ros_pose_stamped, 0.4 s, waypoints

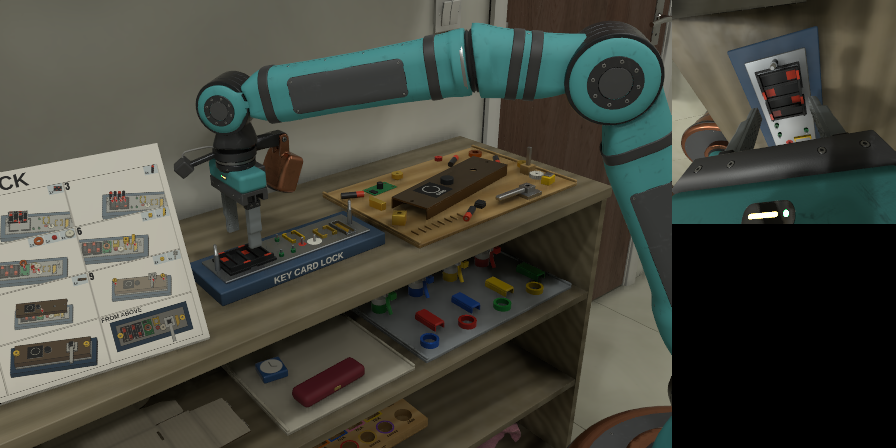R 784 320 84, 0 0 -100, 95 -31 0, 67. Base. Camera 32 1051 592, 54 -72 -43, -81 -59 -4
pose: {position: {x: 0.7838, y: 0.3200, z: 0.0836}, orientation: {x: 0.808, y: 0.589, z: -0.001, w: 0.001}}
gripper: {position: 0.0668}
base: {forward: 0.0000, left: 0.0000, turn_left: 0.000}

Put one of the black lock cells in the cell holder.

pose: {position: {x: 0.7648, y: 0.2315, z: 0.1062}, orientation: {x: 0.775, y: 0.632, z: -0.002, w: 0.001}}
gripper: {position: 0.0258}
base: {forward: -0.0001, left: -0.0002, turn_left: 0.000}
